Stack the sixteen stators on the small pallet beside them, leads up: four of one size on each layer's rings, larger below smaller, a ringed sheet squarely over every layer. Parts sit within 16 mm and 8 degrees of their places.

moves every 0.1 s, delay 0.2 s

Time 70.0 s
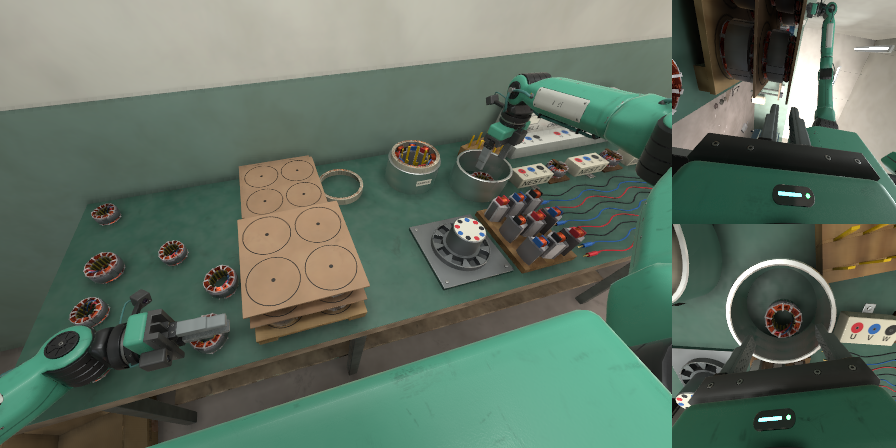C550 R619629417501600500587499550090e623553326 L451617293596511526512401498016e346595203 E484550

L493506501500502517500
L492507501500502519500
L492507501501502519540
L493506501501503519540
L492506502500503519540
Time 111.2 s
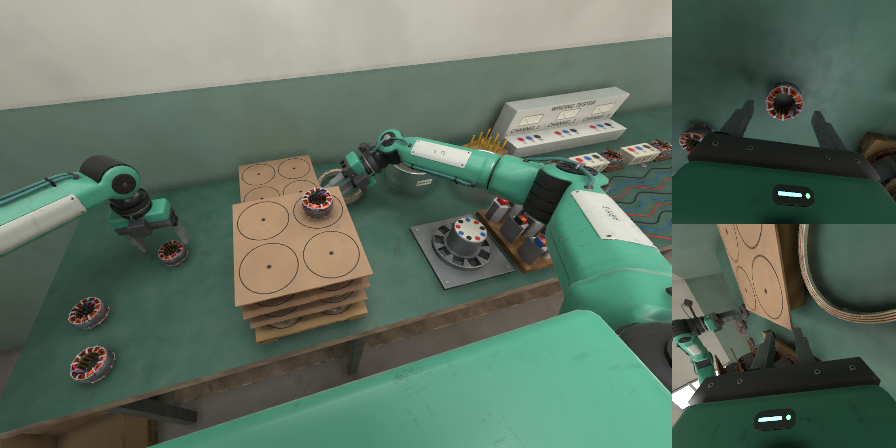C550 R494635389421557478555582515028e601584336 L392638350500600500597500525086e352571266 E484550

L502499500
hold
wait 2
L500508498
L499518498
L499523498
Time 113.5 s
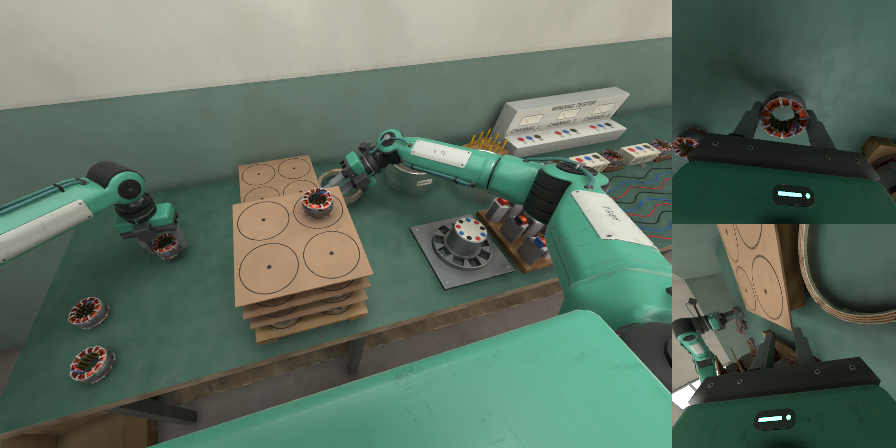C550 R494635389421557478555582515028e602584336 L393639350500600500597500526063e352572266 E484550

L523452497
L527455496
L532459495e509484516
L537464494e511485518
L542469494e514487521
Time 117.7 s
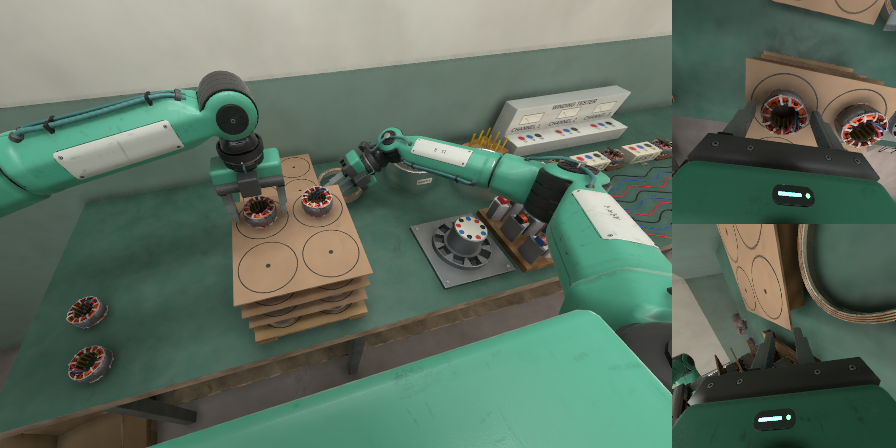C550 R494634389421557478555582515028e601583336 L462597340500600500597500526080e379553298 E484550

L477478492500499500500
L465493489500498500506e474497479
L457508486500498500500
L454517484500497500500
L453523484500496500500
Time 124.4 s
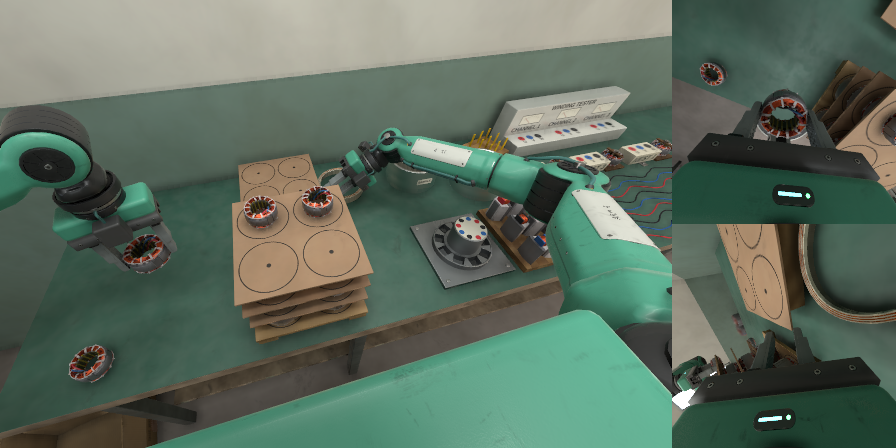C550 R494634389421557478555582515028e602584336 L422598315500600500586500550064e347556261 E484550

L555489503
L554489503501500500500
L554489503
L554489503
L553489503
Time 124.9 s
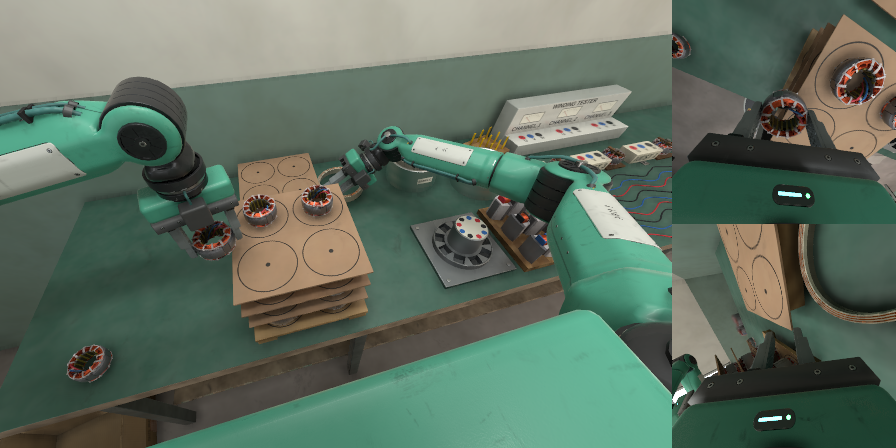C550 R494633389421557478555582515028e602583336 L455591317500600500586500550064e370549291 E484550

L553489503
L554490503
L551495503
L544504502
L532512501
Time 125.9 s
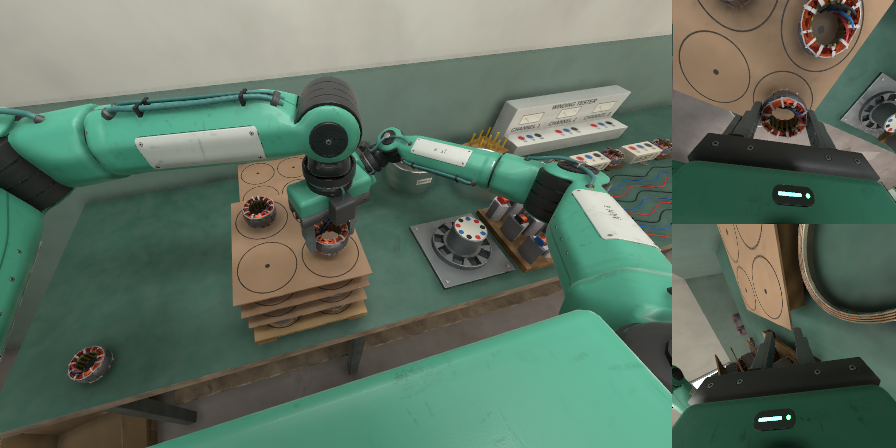C550 R494634389421557478555582515028e601584336 L497595320500600500586500550064e405548311 E484550

hold
hold
hold
L497498498
hold
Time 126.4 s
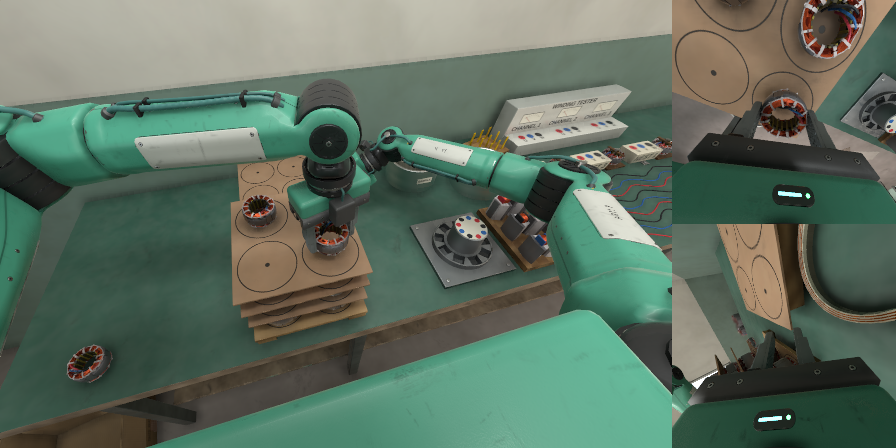C550 R494633389421557478555582515028e601583336 L497594320500600500586500550064e405547311 E484550

hold
L499499498
hold
hold
L500503498500501500500
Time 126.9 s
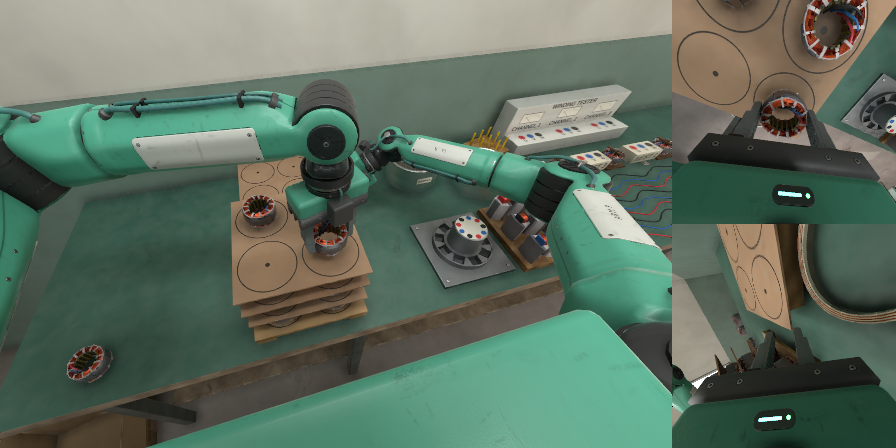C550 R494633389421557478555582515028e601583336 L496594320500600500586500550064e404547311 E484550

L502509497
L502511497
L500509498
L499505499
L499502499500500500516
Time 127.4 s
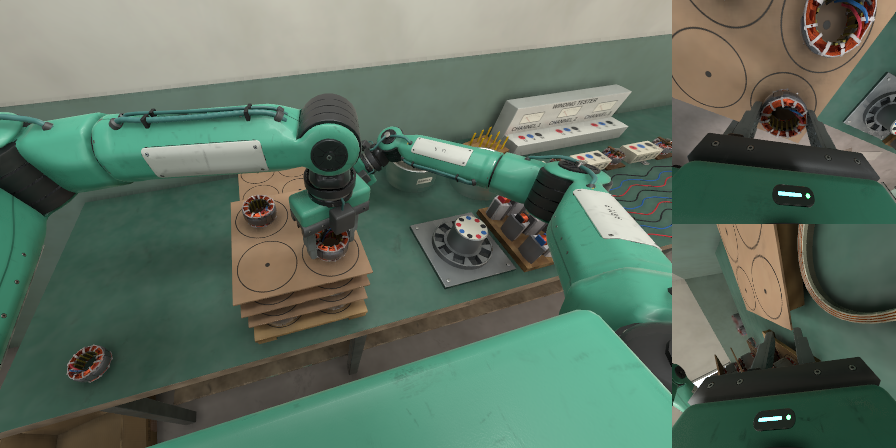C550 R494633389421557478555582515028e601583336 L497598319500600500587500549064e405549311 E484550

hold
hold
hold
hold
L499486499
L499471499e500481499
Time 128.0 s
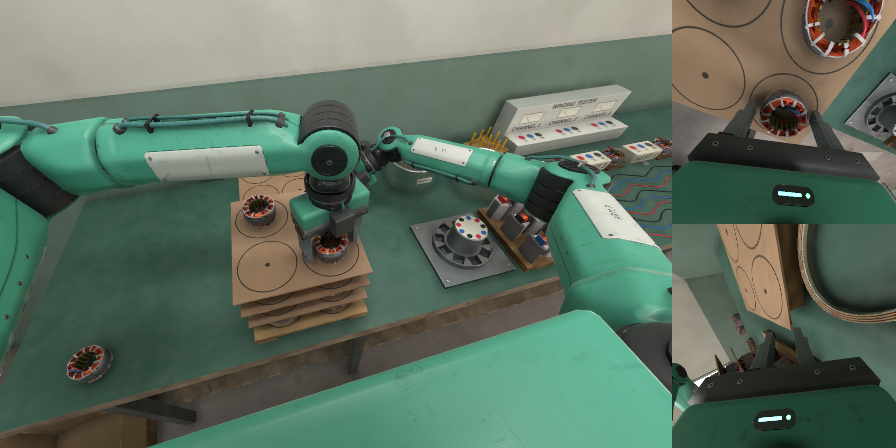C550 R494633389421557478555582515028e601583336 L497599319500600500587500549080e405550311 E484550

L497465498
L494468496
L482481493
L469493490500500500506
L457503486
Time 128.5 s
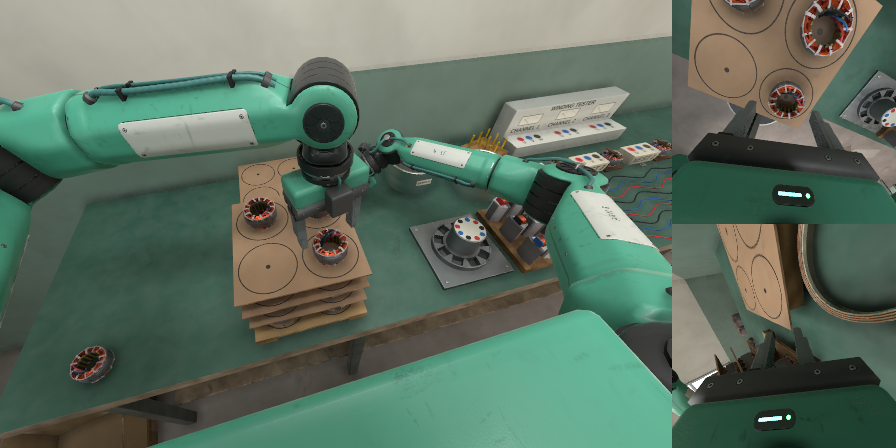C550 R494635389421557478555582515028e601584336 L495587319500600500587500549080e404544311 E484550

L452509484
L450512483
L450513483
L450513484
L450512484
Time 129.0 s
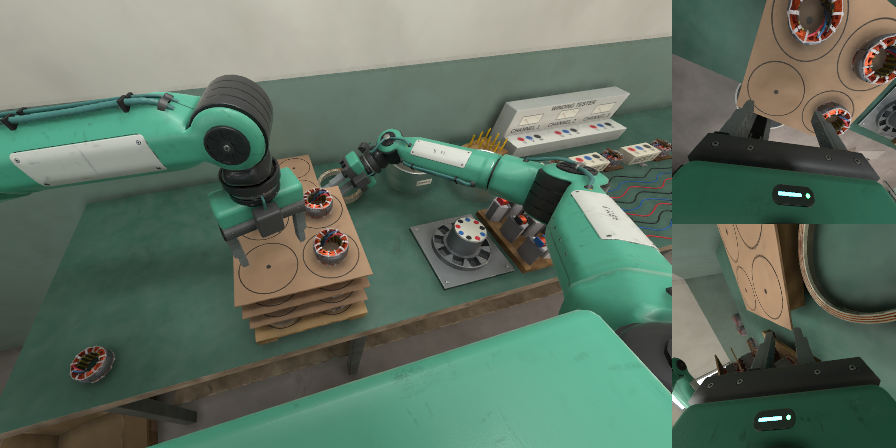C550 R494635389421557478555582515028e601584336 L471591312500600500587500549086e383547300 E484550

L451512483
L451512483
L451512484
L451512484e464507446
L451512484
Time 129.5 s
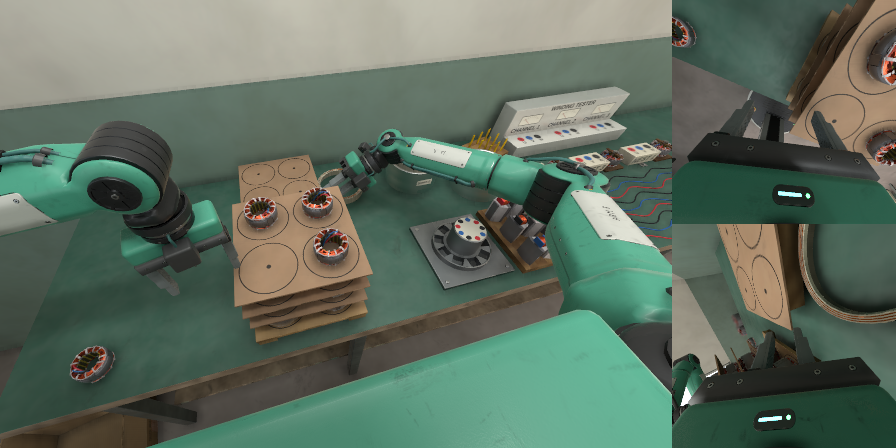C550 R494635389421557478555582515028e601584336 L444598303500600500587500549086e358554278 E484550

L451512484
L451513483
L451512484
L452512484
L452514484
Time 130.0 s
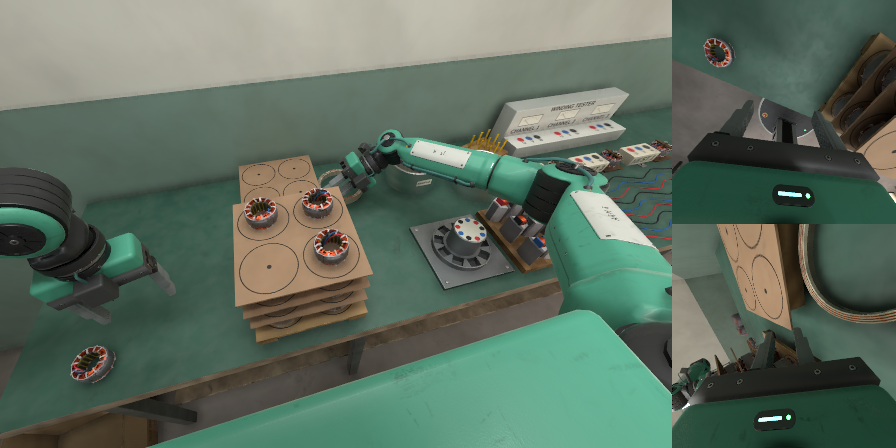C550 R494635389421557478555582515028e601584336 L417606295500600500587500549086e342558246 E484550

L453517485500500500500
L454521486
L458527486
L462532487
L470536490
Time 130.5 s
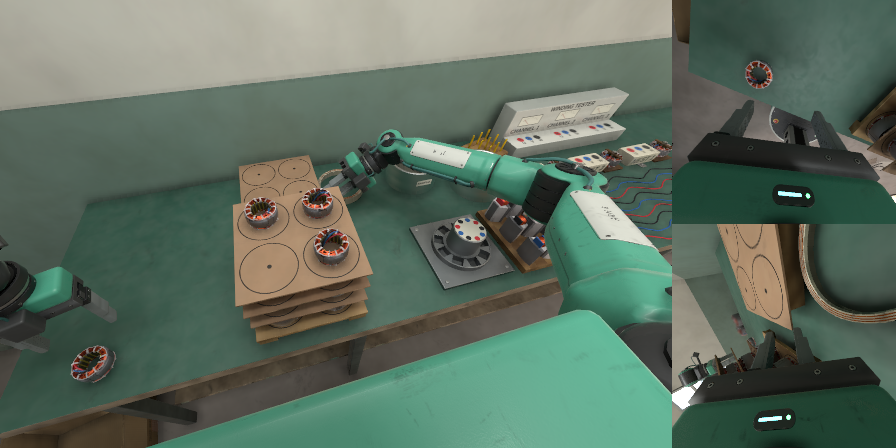C550 R494635389421557478555582515028e601584336 L390616288501600500587499549086e337559213 E484550

L479538493
L489535495
L496528497
L500515499
L500504500
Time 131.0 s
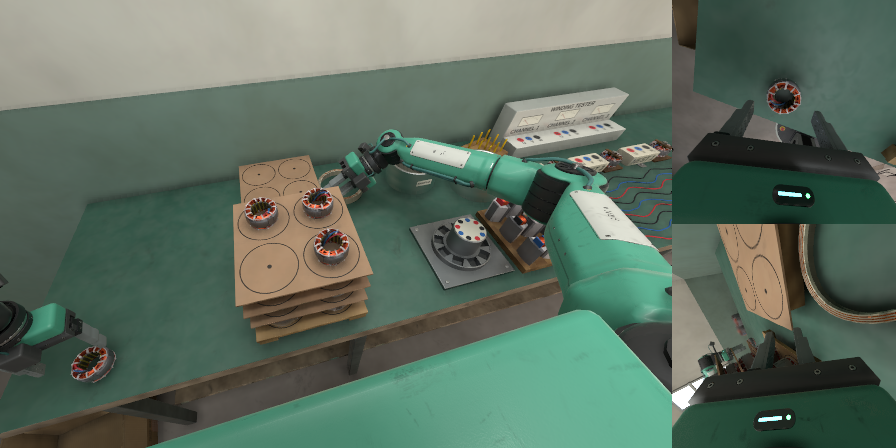C550 R494635389421557478555582515028e601584336 L378636284500600500587500549086e339560201 E484550

hold
L501499499
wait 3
L503499500
hold
hold
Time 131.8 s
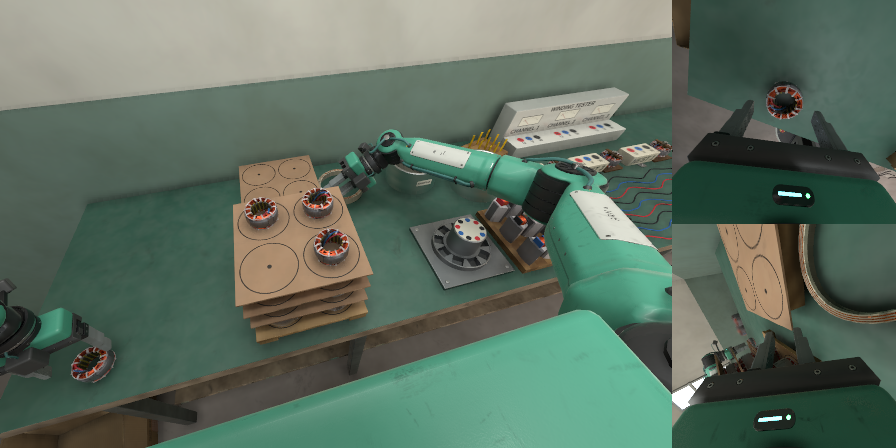C550 R494635389421557478555582515028e601584336 L378638284500600500587500549086e339560202 E484550

L500500499
L500508499
L499518499500499500500
L500523499
L500522499
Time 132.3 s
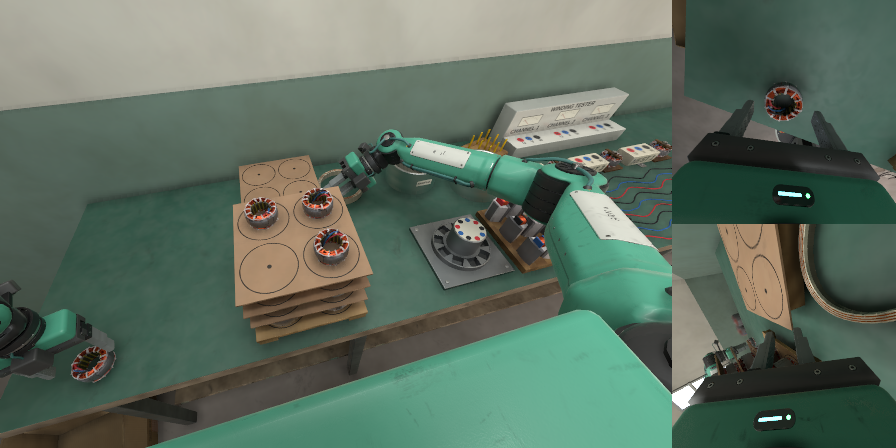C550 R494635389421557478555582515028e601584336 L378641284500600500587500550086e338561203 E484550

L501516499
L501508499
hold
hold
L500499500500500500460
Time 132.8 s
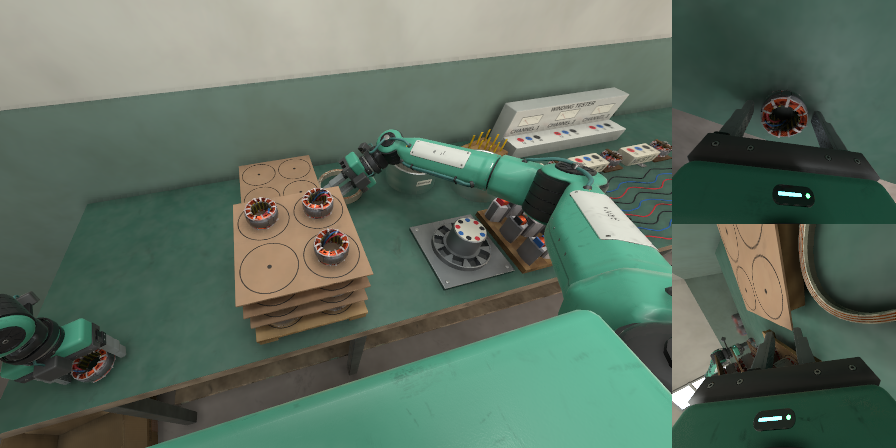C550 R494635389421557478555582515028e601584336 L378650284500600500587500550086e338563205 E484550

L500499500500500500460
L501499500500500500460
L501499499500500500460
L501496499500500500490
L502484500500500500490
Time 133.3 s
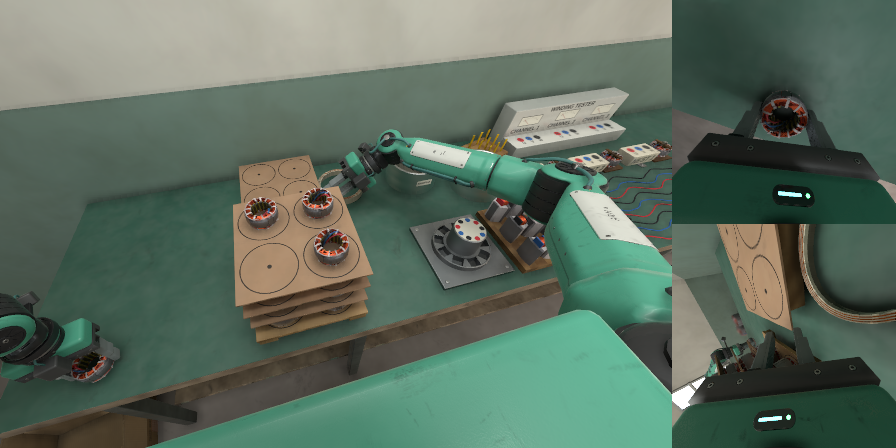C550 R494635389421557478555582515028e601584336 L378650284500600500587500550063e338563206 E484550

L504470501500500500490
L511458503
L519452505
L528454508e497497519
L534459511e497497530
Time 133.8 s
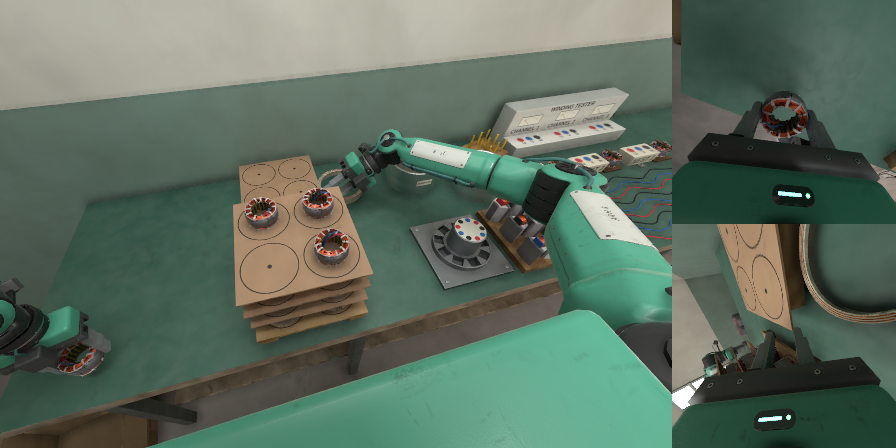C550 R494635389421557478555582515028e601584336 L382634285500600500586500550063e338561205 E484550

L538464513
L542469513
L545472513
L546475514
L546477514
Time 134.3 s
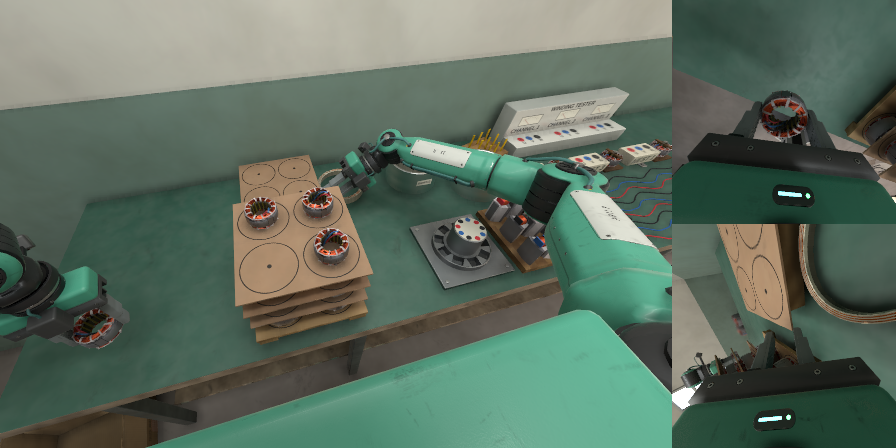C550 R494635389421557478555582515028e601584336 L401616291500600500586500550063e338560220 E484550

L548478515500500500500
L548478514e519492563
L547478514e523488560
L547478514
L547478514501500500500
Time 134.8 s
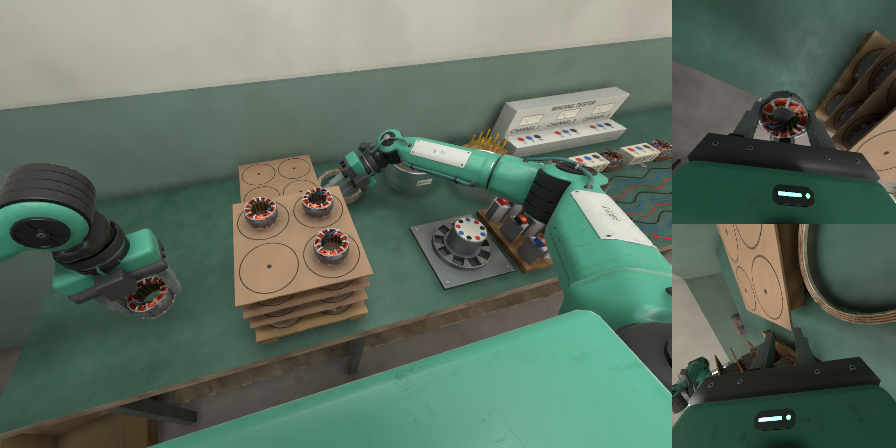C550 R494635389421557478555582515028e601584336 L429604300500600499586501550063e346557258 E484550

L547478514
L547478514
L546479514
L544481514e539484538
L539490511
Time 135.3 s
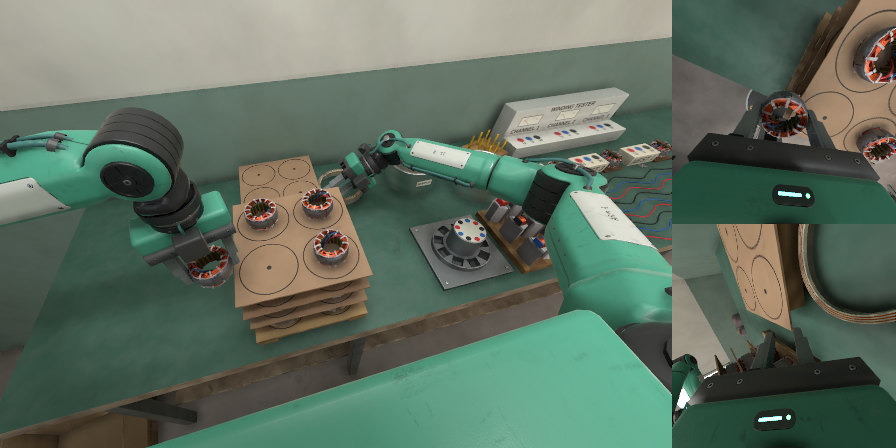C550 R494636389421557478555582515028e601584336 L452594307500600500586500550063e361553282 E484550

L532500509
L519510505
L509516502
L502511499
L500503499
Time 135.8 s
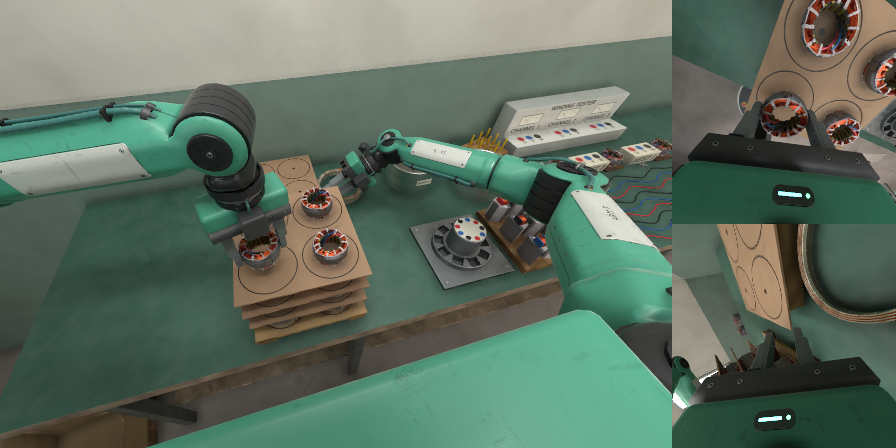C550 R494635389421557478555582515028e601584336 L469593312500600500586500550063e378548297 E484550

hold
hold
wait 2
L498499498
hold
L498498498
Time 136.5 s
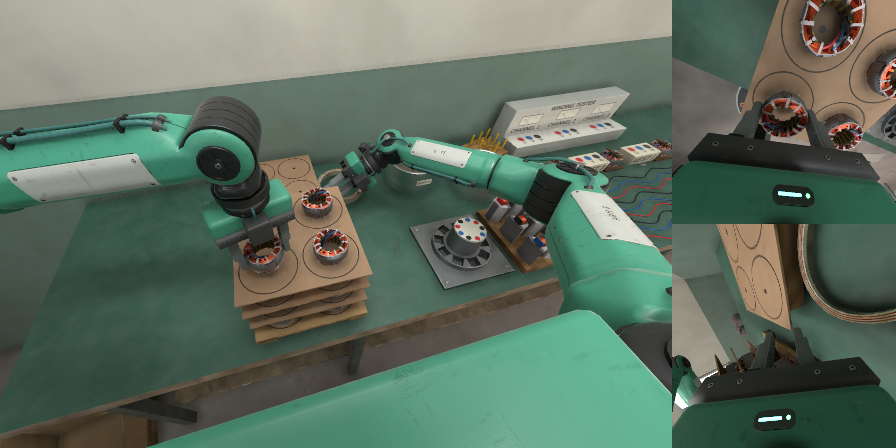C550 R494635389421557478555582515028e601584336 L469595313500600500586500550063e378550298 E484550

L499498498
hold
hold
R492506497500501500500 L501505498
R485513495 L502511498
R482515494 L501512498
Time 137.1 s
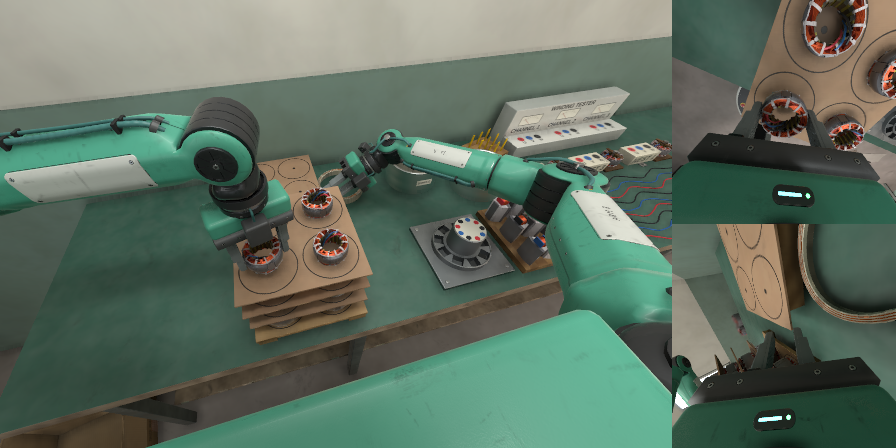C550 R494635389421557478555582515028e601584336 L469595312500600500586500550063e378550297 E484550

R483512494 L500509499
R487509495 L500504499
R492504496500500501500 L500501499500501500517
R495495497498500507500 L500500498
R496487498496500514500 L500500498500500500500
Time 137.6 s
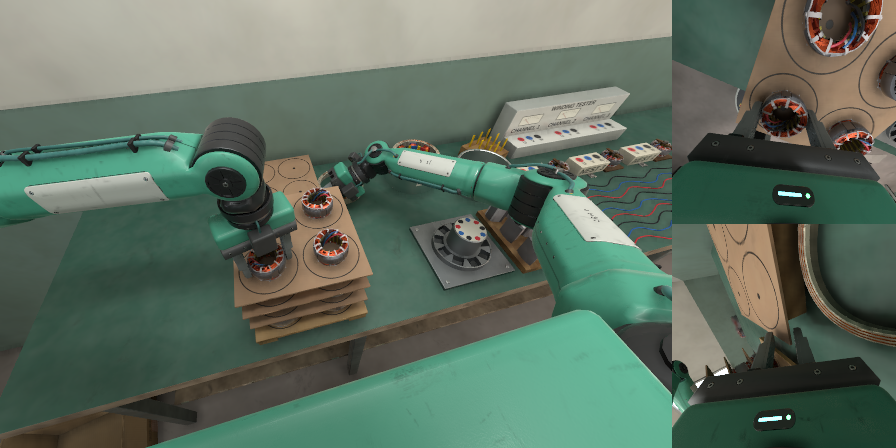C550 R486642387421557479555582515028e596588337 L470601312500600500586500550063e379554298 E484550

R498484499495500517500
R498483499495500518500 L499497499
R498482498496500518500 L499485499
R498484498496500517472 L499472499
R499489499497500511500 L499468498
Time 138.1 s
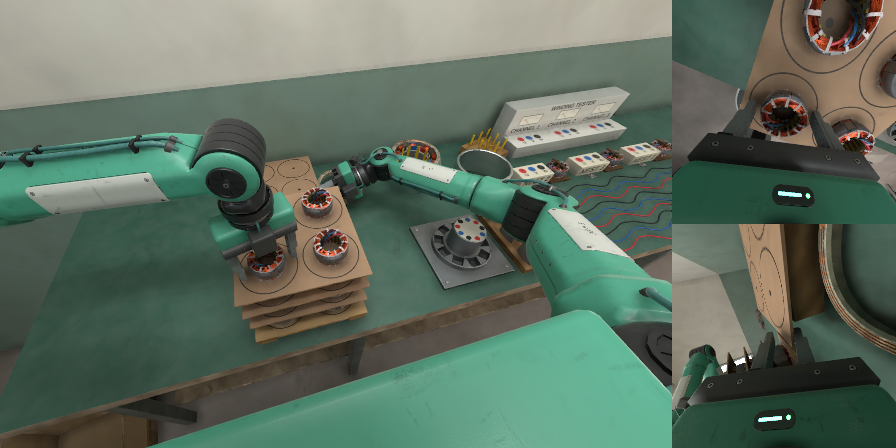C550 R484636386410535475534594509028e595597333 L470601312500600500587500550080e378554298 E484550

L496472498
R499498499 L486480495
L475488492500500500530
L463493489
R499497499 L456494487
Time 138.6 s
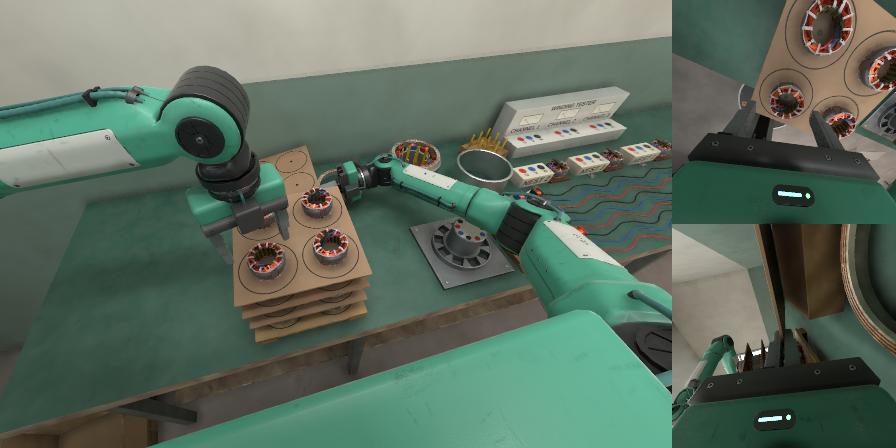C550 R484632386405519474518598505003e594602331 L467587312500600500587500550080e376546296 E484550

R499487499500500503500 L453495485
R500476498499500506500 L453496486e462502456
R501466497 L453496486
R501459496499500502500 L453495486
R502453492 L457496486
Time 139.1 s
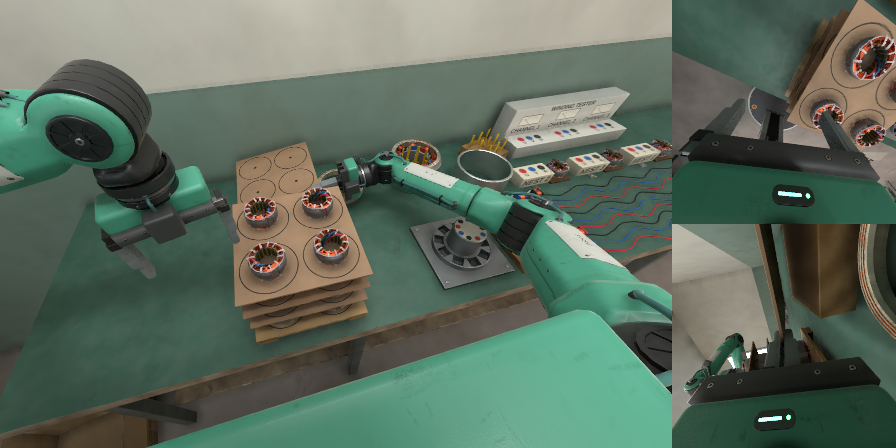C550 R484627386405515474514599504003e596602331 L444584305500600500587500550110e358547277 E484550

R504451487500500501500 L461496488
R507452481500500502500 L469497491
R509455475e523483495 L477497493
R510460468499500503500e526484491 L488498496
R512466463499500503500
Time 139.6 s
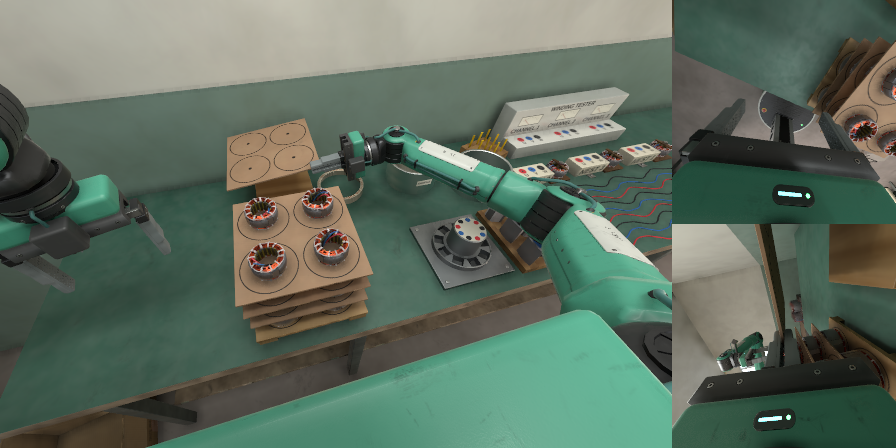C550 R485603381404513475512599503003e605593331 L422583300500600500587500550110e344550253 E484550

R514472458499499503500 L501499499
R515479455500499503500
R515485453500500503500
R515489451499500503500
R515492450
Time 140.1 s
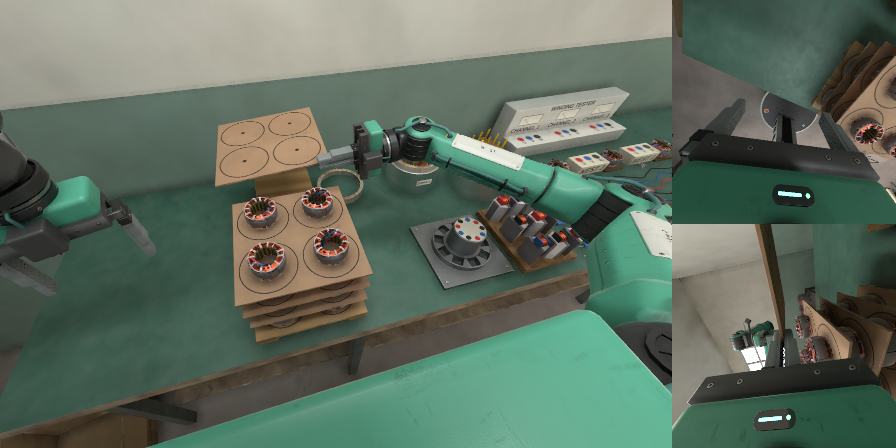C550 R492585358404507475507600502003e624585319 L418582299500600500587500550110e343550250 E484550

R515494451499499502500
R516495451500499503500
R516495450500499503500
R515496450499500502500
R515499451499500502500
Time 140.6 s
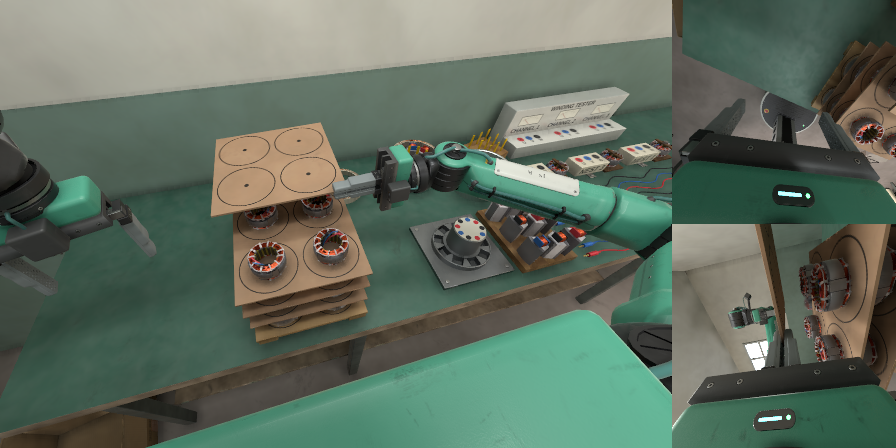C550 R499581334403503475503600501003e636582307 L418582299500600500587500550110e343550250 E484550

R513507458
R510514466500499501500
R506519478
R503519489
R501512496
